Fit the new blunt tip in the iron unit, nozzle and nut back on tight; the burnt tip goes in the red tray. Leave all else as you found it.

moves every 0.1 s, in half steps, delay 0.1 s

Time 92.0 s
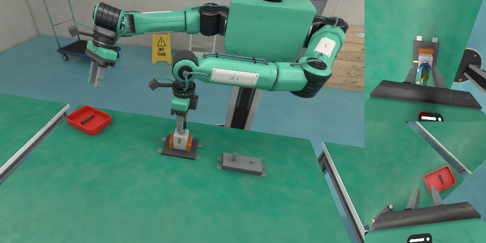C539 R430595415470591470429500570030e437574519 L506620393500600500525500597039e598572400

hold
hold
hold
L503498503500508500500e500494503
L503498503500546500500e497490503
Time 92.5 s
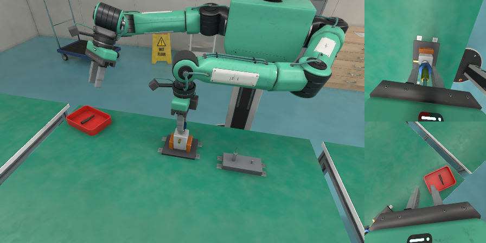C539 R430595415470591470429500570030e437574519 L506620392500600500525500597031e599572400

L503498503500588500500
L503498503498608501500
L501498502498612501500
L501498502500612500500e495492504
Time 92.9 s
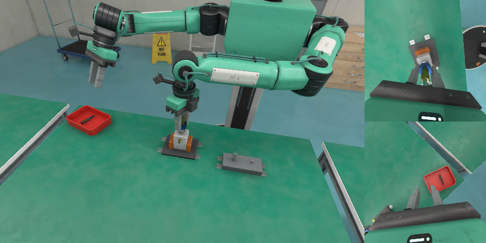C539 R430595415470591470429500570030e437573520 L506620392500600500570500571031e599571400

L501498502500612500500
L501498502500612500500
L503498503500612500500e500496503
L503498503498612501500
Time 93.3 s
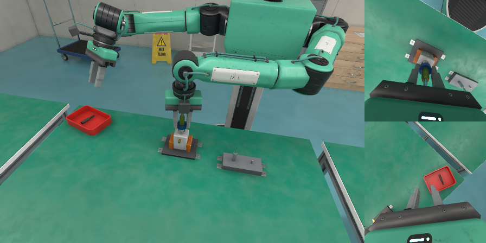C539 R430595415470591470429500570030e437573520 L506620392500600500600500497031e599570400

L503498503500612500500
L501498502500612500500e498496504
L501498502500612500500
L501498502500612500500
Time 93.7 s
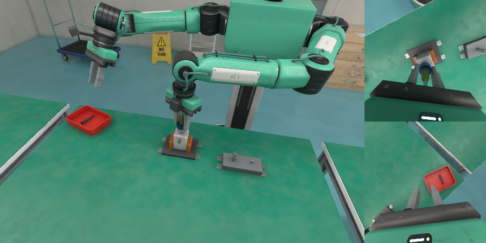C539 R430595415470591470429500570030e437573520 L506620392500600500566500425031e599568400

L501498502498612501500
L501498502498612501500e494494502
L501498502500612500500
L503498503498612501500
